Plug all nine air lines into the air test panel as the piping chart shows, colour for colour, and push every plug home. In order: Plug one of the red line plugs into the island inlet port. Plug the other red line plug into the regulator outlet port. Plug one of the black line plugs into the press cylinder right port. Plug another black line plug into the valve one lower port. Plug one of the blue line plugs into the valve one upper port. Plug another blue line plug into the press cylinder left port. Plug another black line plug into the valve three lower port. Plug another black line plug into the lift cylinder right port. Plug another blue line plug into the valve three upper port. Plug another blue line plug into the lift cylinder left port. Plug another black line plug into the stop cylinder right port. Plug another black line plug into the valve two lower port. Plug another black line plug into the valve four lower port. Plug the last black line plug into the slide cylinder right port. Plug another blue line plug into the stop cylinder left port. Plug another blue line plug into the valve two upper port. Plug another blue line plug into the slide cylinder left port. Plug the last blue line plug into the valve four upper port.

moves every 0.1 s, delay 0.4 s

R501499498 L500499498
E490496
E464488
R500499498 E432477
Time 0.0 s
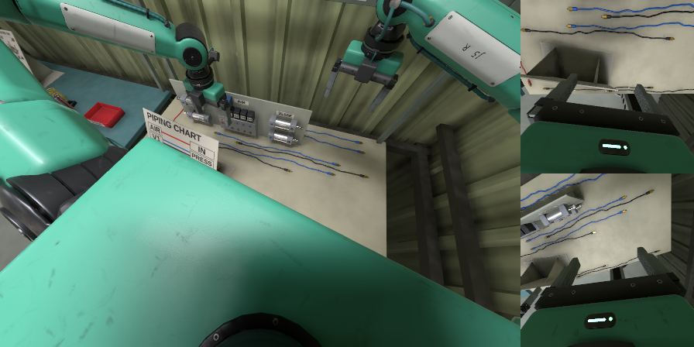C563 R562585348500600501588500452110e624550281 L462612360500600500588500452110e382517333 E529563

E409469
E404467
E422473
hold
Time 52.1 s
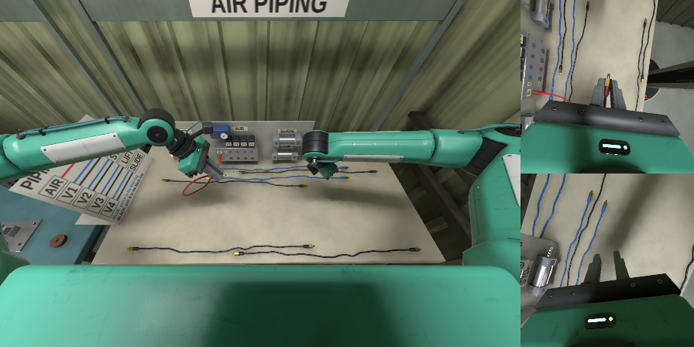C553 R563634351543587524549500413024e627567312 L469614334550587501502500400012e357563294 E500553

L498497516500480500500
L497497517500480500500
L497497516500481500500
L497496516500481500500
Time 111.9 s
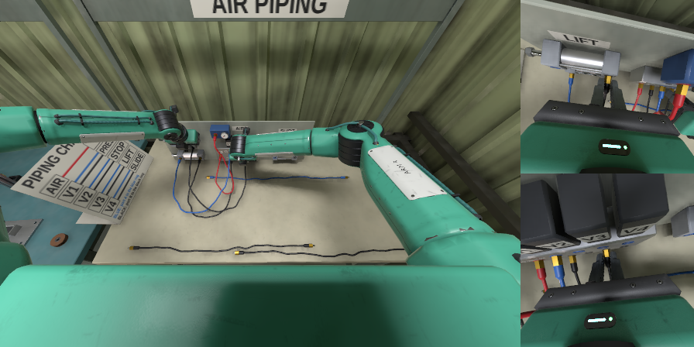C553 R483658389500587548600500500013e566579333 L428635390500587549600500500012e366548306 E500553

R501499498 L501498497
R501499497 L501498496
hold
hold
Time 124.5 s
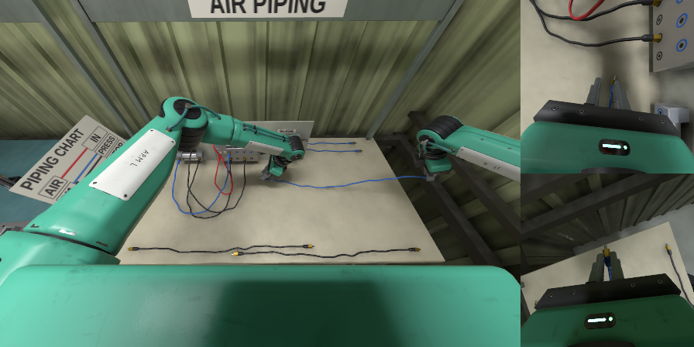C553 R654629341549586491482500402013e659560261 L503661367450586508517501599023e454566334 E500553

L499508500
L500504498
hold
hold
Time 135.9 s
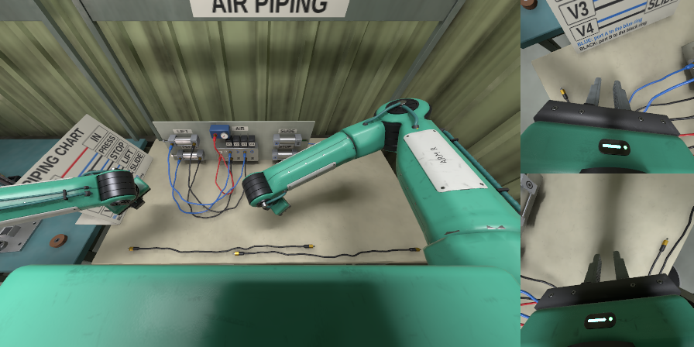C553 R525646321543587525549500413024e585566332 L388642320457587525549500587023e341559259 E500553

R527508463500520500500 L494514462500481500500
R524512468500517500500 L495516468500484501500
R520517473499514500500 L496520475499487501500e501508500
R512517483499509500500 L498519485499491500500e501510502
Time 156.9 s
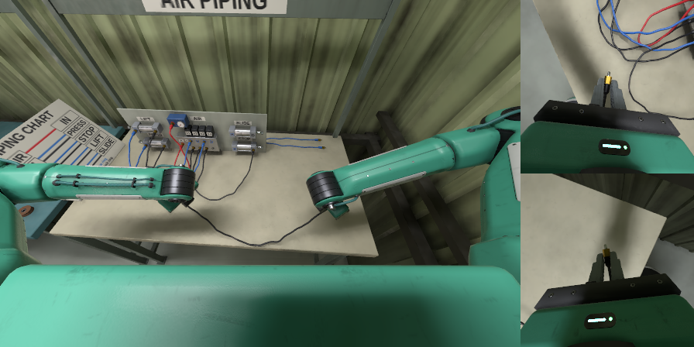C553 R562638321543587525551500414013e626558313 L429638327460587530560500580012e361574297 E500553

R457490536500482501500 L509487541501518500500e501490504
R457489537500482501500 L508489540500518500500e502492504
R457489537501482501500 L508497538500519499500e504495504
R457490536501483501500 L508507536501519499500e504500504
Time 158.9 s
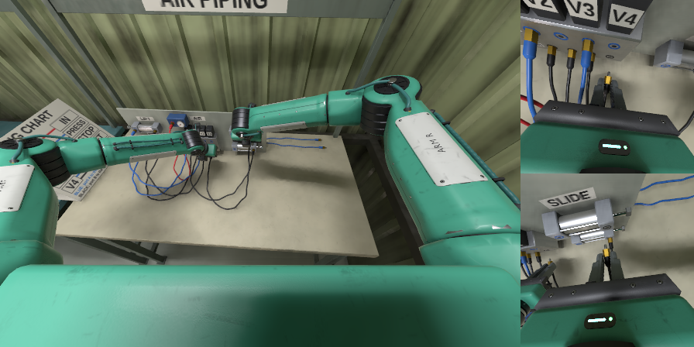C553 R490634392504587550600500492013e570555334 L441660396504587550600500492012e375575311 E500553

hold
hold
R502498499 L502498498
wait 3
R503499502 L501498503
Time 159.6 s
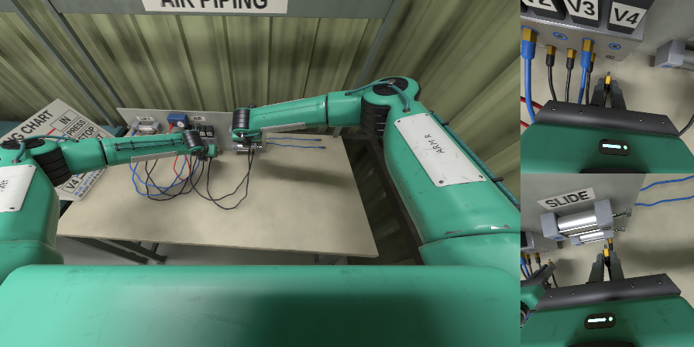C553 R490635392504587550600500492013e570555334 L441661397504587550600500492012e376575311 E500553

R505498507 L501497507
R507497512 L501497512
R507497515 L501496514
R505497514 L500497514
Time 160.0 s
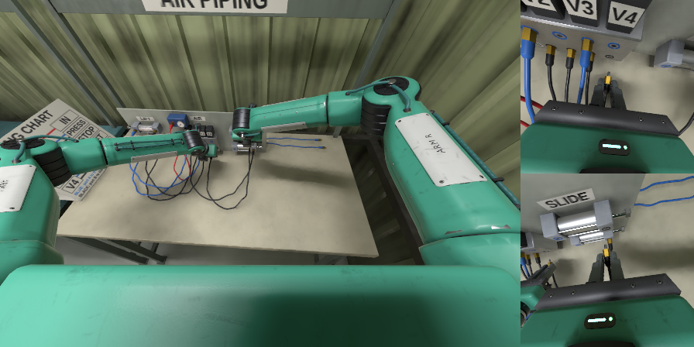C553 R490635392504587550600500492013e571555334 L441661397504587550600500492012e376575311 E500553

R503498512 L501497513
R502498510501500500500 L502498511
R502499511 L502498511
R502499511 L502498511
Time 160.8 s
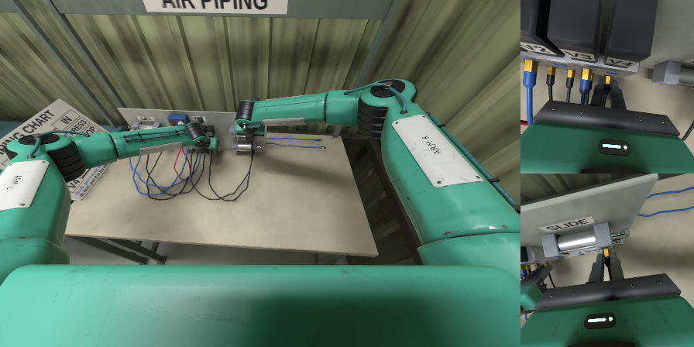C553 R493634402504587549600500492013e570556336 L441660407504587548600500492012e381576317 E500553

R502499497 L501498498
R502499496 L501498497
R502498496
L502498498
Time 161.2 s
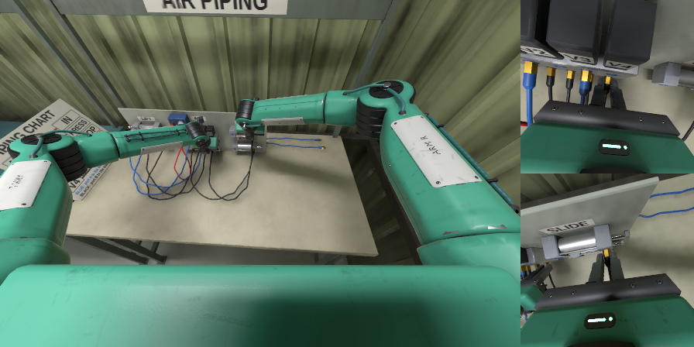C553 R493634403504587549600500492013e569557336 L441660407504588548600500492012e382576317 E500553

hold
R502498497500500500514 L502498498501500500514
R502498497500500500511 L502498498501500500511
hold
R501499498
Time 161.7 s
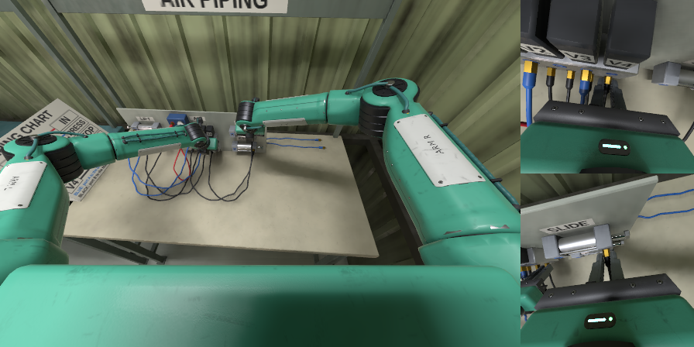C553 R493634401504586550600500492013e571556334 L441660405504587549600500492012e381575314 E500553

R500499498 L500499499
R500494496 L500494496e500495501
R501488491 L500488491
R502481481 L499481481
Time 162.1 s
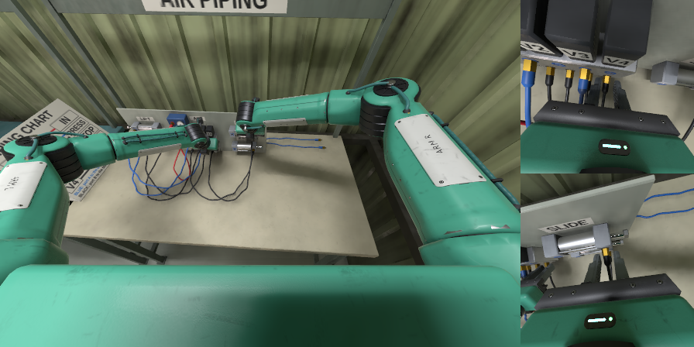C553 R493634401504586550600500492024e571556334 L441659405504586550600500492023e380576315 E500553

R503478470 L499477470
R507479460 L498475460
R512485452 L497477452e476487480
R517491449 L497477449
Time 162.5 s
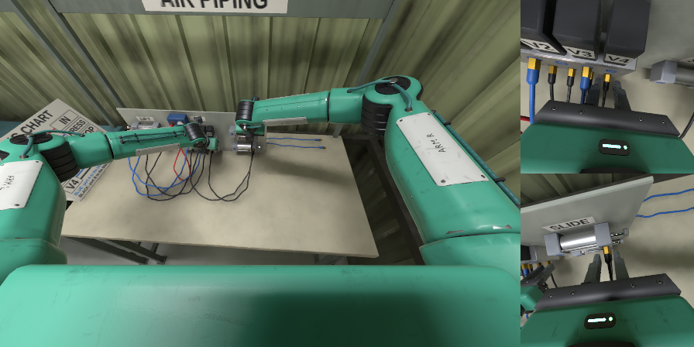C553 R493632399504586550600500492024e572554334 L441657403504586550600500492023e379574314 E500553

R521495447 L497475449
R524498447 L497474449
R525500448 L498473450e480489476
R525500449 L498473451e481487476
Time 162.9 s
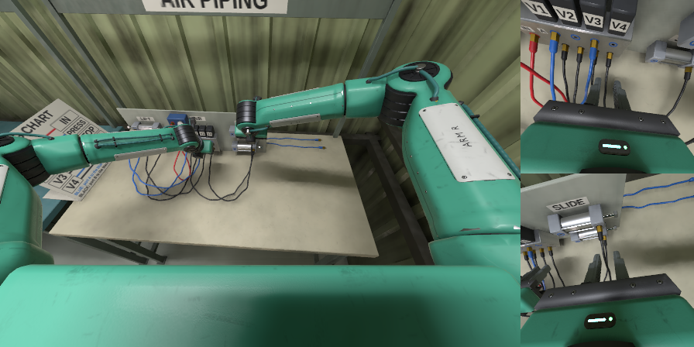C553 R495624384504586551600500492024e579547333 L440648388504586550600500492023e369569306 E500553

R524500452 L497475453
R521500459 L498479461
R515500469 L499484471
R509501483 L500491484
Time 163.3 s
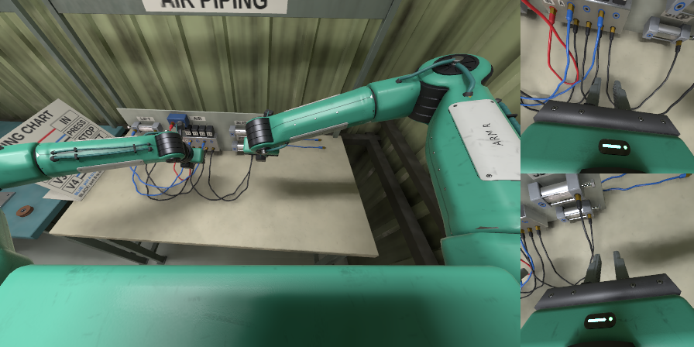C553 R504623361503586551600500493024e590544330 L438637367504586551600500493023e358564295 E500553

R504501493 L500497494
hold
L501499499
hold
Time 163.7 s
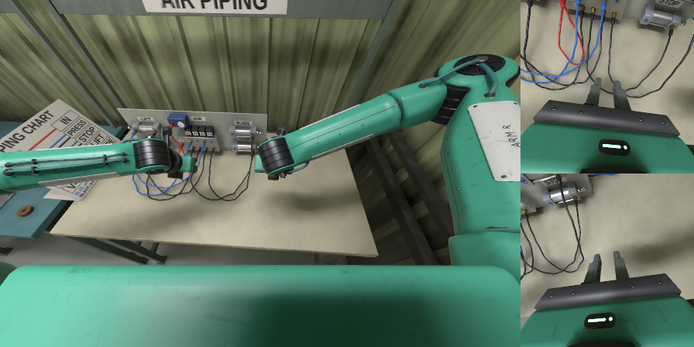C553 R513623345503586551600501492024e597543328 L437628351504586551600500492023e352561286 E500553

hold
R501501499 L501501499
R501508499e499506500 L501507499e501507502
R501514499e499513500 L501514499e501513502
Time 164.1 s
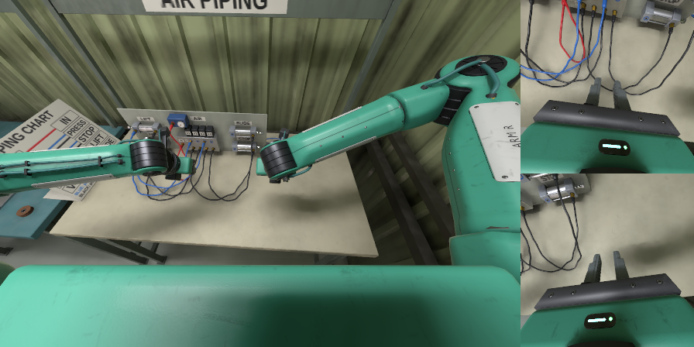C553 R513623343504586550600500492024e598543328 L437627349504586550600500493023e351561284 E500553

R501514499e500515500 L501515499e500516502
R501508499e500510500 L501508500e500510502
hold
R501499499500500500500 L501498498
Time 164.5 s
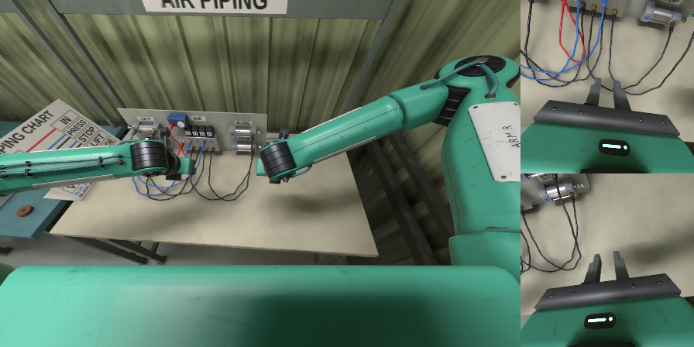C553 R513624343504586550600500492024e597543328 L437628349504586550600500493023e351561285 E500553

hold
hold
hold
B504501499
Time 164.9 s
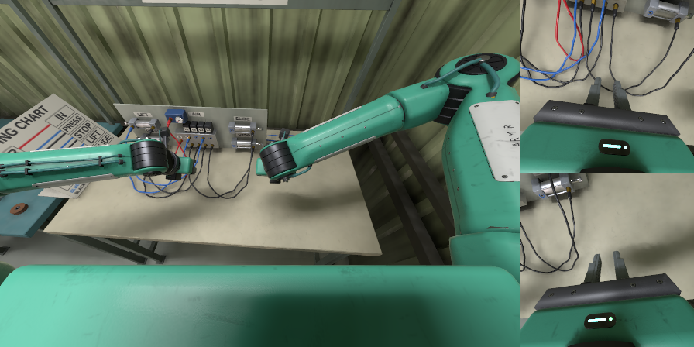C553 R513623343504586550600500492024e597543328 L437628349504586550600500492023e351561285 E500553

B514505495
B527510491
B537514488
B544516486
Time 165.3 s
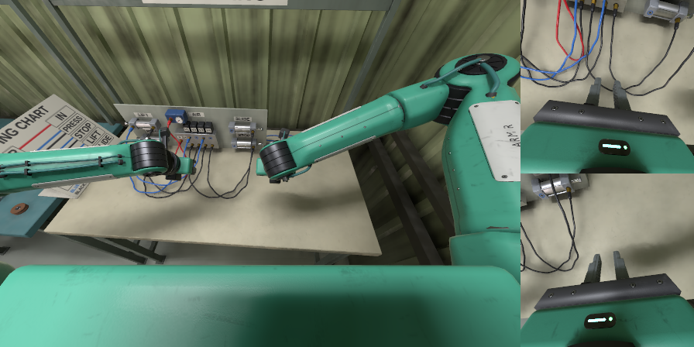C553 R513623343504586550600500492024e597543328 L437628349504586550600500493023e351561285 E500553

B546516485
B542515486
B533512489
B522509492
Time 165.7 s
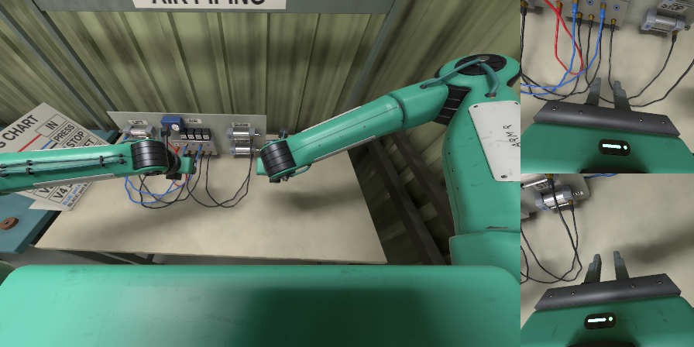C553 R513623344504586550600500492024e597543327 L436628350504586550600500493023e352561283 E500553

B509504496
hold
hold
hold
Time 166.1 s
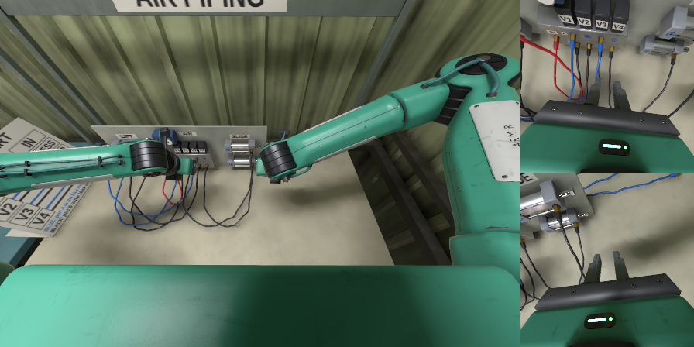C554 R514624342504587550600500492024e598543326 L437628348504587550600500492023e352561282 E500553

hold
hold
hold
hold
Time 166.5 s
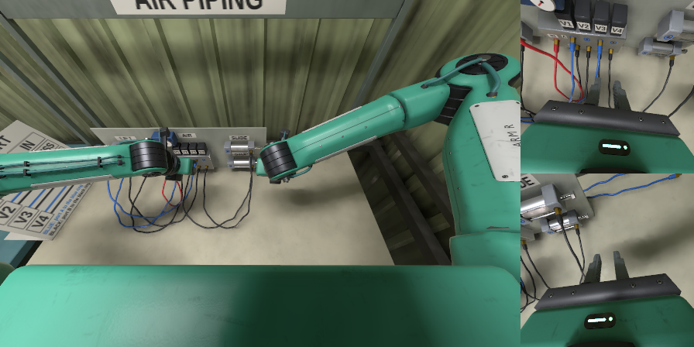C553 R513623343504586550600500492024e597543329 L437627349504586550600500492023e351561286 E500553

hold
hold
R506501504500501500500
R513504509500504500500
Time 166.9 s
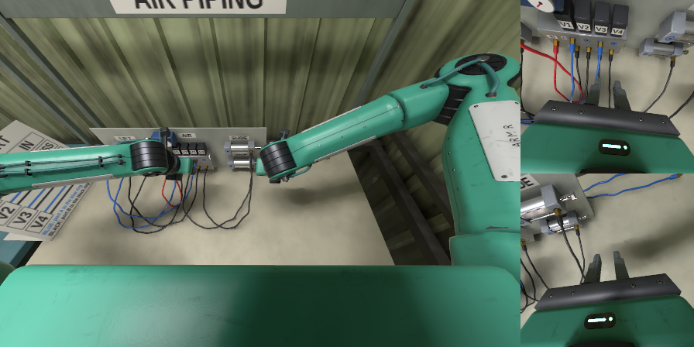C553 R513623343504587550600500492024e597543328 L437628349504587550600500492023e351561284 E500553

R522506516500508500500
R528508521500513500500
R531509523500516500500
R532510523500519500500
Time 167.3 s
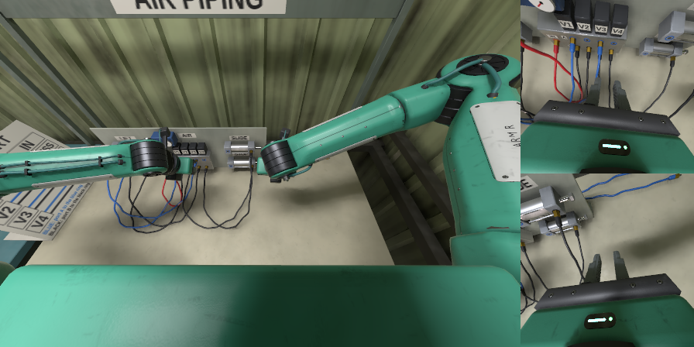C553 R515624344505586550600500491024e598543328 L437628349504586550600500493023e351561285 E500553

R533509523501520500500
R532509523501519500500
R532509523500519500500
R532509523500520500500
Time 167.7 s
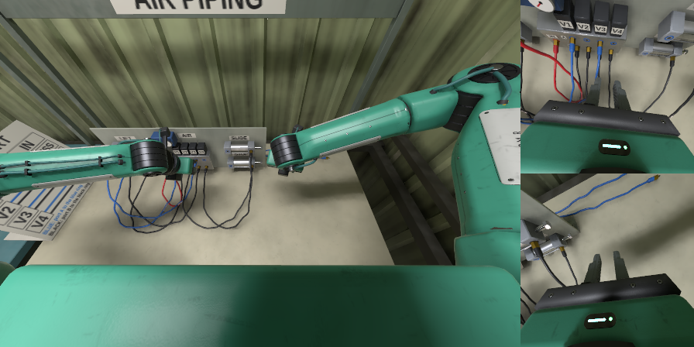C553 R528628355516587547595500467024e606546325 L437628349504586550600500492023e351561285 E500553

R532509523500520500500
R531509523500519500500
R531509522501519500500
R531509522501519499500
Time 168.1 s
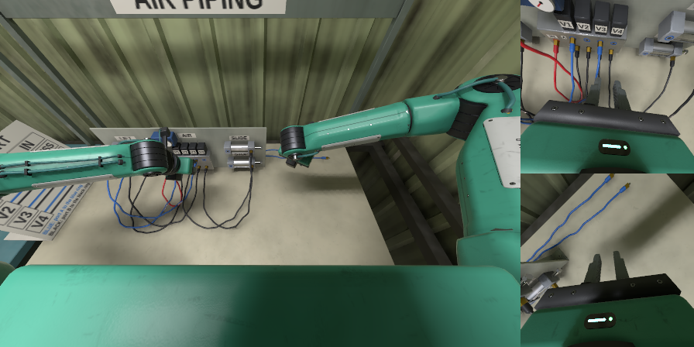C553 R540632364528587542583500444024e609549324 L437628349504586550600500492023e351561285 E500553

R531509522500519499500
R530508522500519500500e498506501
R530509522501519500500
R530509522501519500500
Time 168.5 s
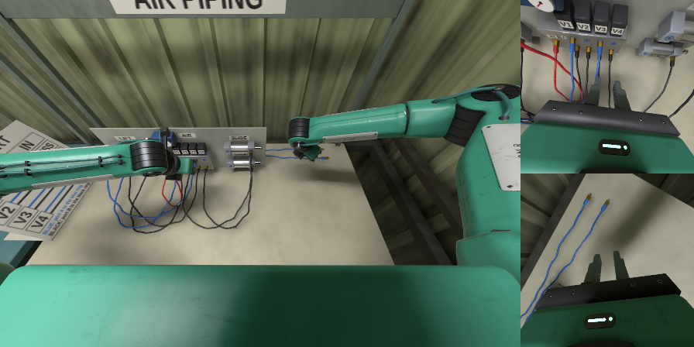C553 R554636374539587532563500423024e612553322 L437628349504586550600500492023e351561285 E500553

R530509522500519500500
R530509522500519500500
R530509521501519500500
R529510520501519500500
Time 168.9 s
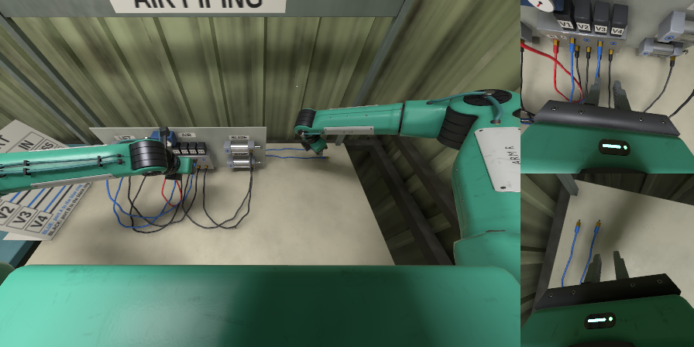C553 R567640384546586519539500408024e611556323 L437627349504586550600500492023e351561285 E500553

R523514517500516500500
R517517513500512500500
R510516506501507499500
R505512502501503499500
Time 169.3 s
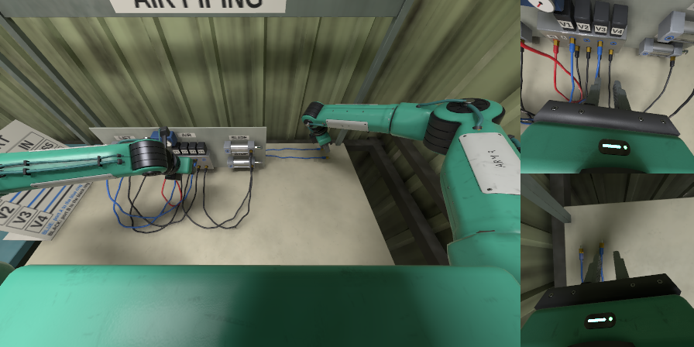C553 R580645394550587505510500401024e608561324 L436627349504586550600500492023e351561284 E500553

R501507499
hold
hold
hold
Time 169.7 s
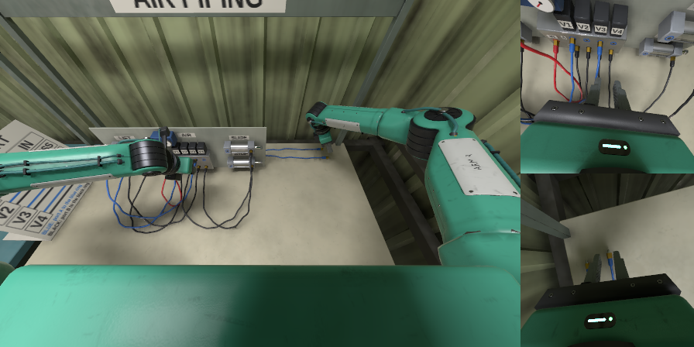C553 R586652399550586497494500400024e603567326 L436627349504587550600500493023e351561284 E500553

R501499499
hold
R500499499
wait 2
R500499499
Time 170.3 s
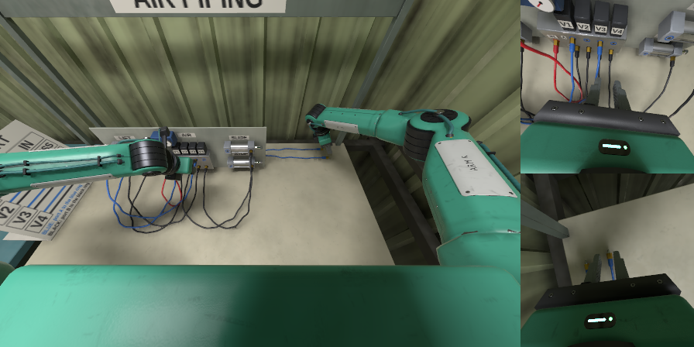C553 R586653399550586497494500400024e602568326 L436627349504586550600500492023e351561284 E500553

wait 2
R500507499
R499515498
R498522498
R498524498
R499520498
R500513498
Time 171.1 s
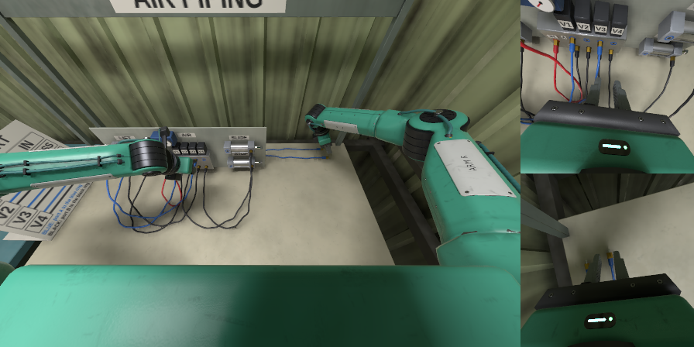C553 R585654399550586497494500400024e601569326 L436627349504586550600500492023e351561284 E500553

R501506499
hold
hold
R500499499500500500476
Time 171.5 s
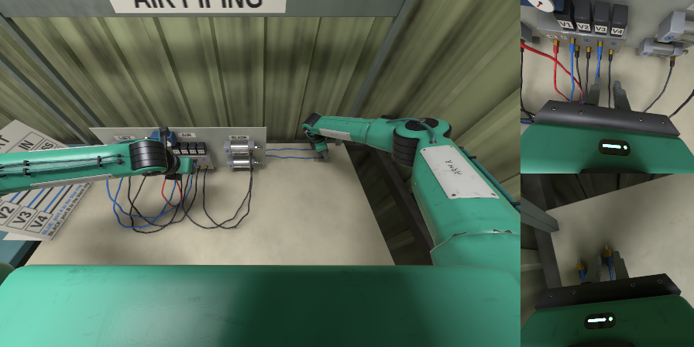C553 R585664399550586497494500400024e598575327 L436627349504587550600500492023e351561284 E500553

hold
hold
hold
R500498498
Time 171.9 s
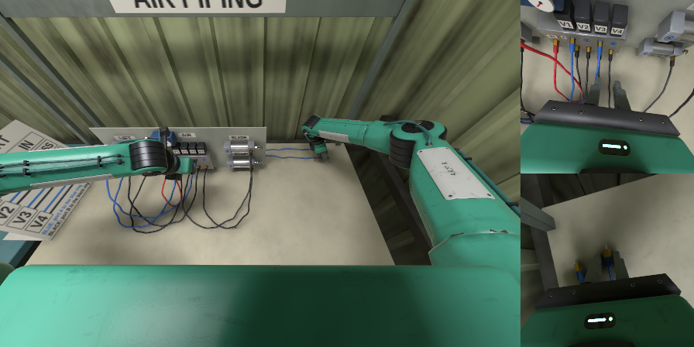C553 R585666399550586497494500400024e597576327 L437627349504586550600500492023e351561284 E500553

R500494498
R500487499
R500478499
R500471499
R501477499
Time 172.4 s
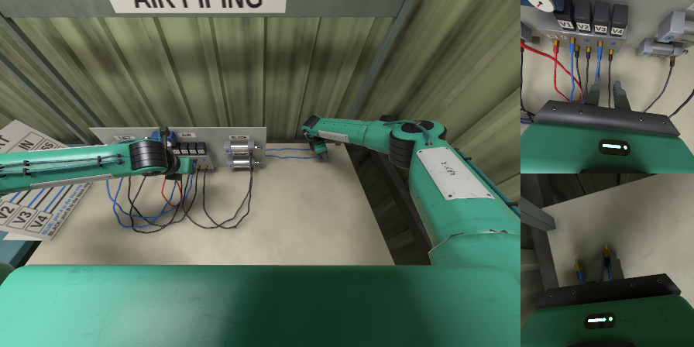C553 R584665399550586497494500400013e597576327 L436627349504586550600500492023e351561284 E500553

R500488499
R501496499
hold
hold
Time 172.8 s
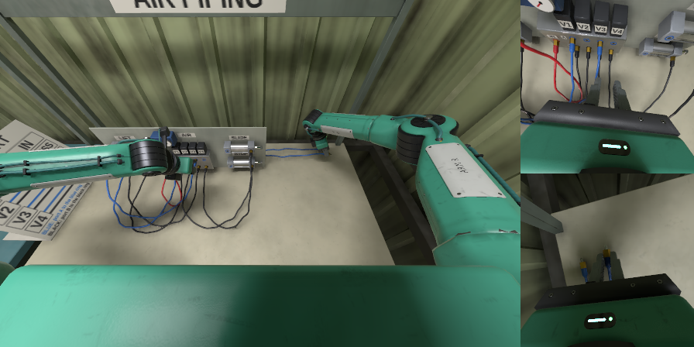C553 R584656399550586497494500400013e601570327 L437627349504586550600500492023e351561284 E500553

hold
R500492494 L508498499
R498484489500502501500 L518496500500499500500
R497474483500504501500 L530494501500498500500
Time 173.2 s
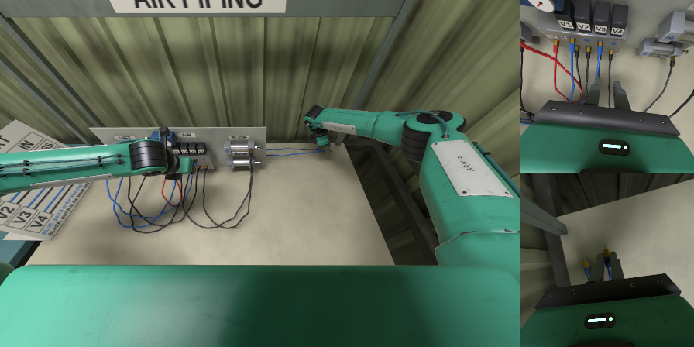C553 R584654399550586497494500400013e601569326 L436627349504587550600500492023e351561284 E500553

R496466477500505500500 L538492502500497500500e528499540
R496460473500505500500 L543491502500496500500
R495457471500506500500 L545490502500495500500
R494457470499507500500 L545491501500495500500
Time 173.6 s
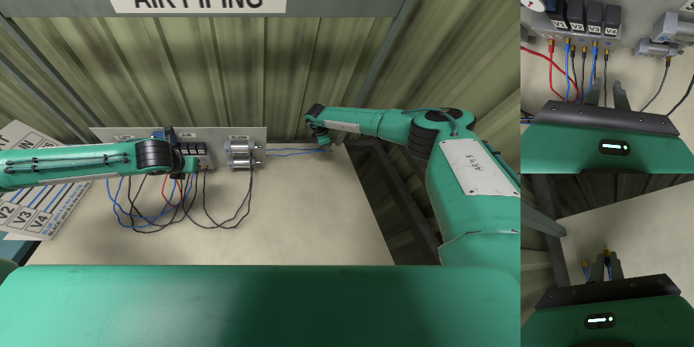C553 R583648395550587496492500400013e605565325 L444626349503587550600500494023e356561292 E500553

R493457470499506500500 L544491502500495501500e544499540
R493455470499506500500 L544491502500495500500e548497537
R494456470499507500500e509471492 L544491502500495500500
R494458469499507500500e506464492 L544491502500495500500
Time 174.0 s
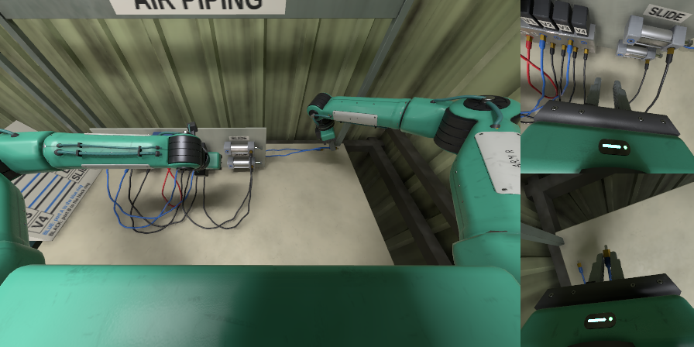C553 R581634385549587493485501401013e612558322 L460624350500587550600500500023e367562305 E500553

R494460467500506500500e505461490 L543491502501495500500
R493463462500506500500e506465488 L543491502501495500500
R493466459499506500500e506466486 L544491502500495500500
R494469456499507500500e508472485 L545490502500495500500
